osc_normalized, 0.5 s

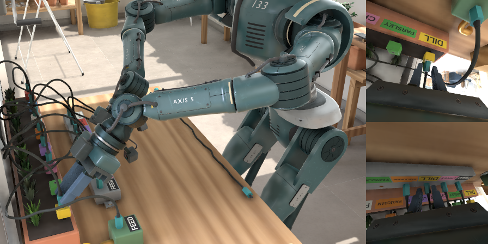R 596 97 52, 64 30 -71, -42 91 0, 24. L 697 340 128, 71 9 -70, -13 99 0, 24. Base. Camera 767 1131 688, -33 -82 -46, -93 37 0

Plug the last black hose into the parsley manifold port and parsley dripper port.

[-0.102, -0.063, 0.099, -0.026, 0.012, 0.028, 0.57, -0.134, -0.018, 0.134, 0.000, 0.000, 0.000, 0.57, 0.000, 0.000, 0.000]
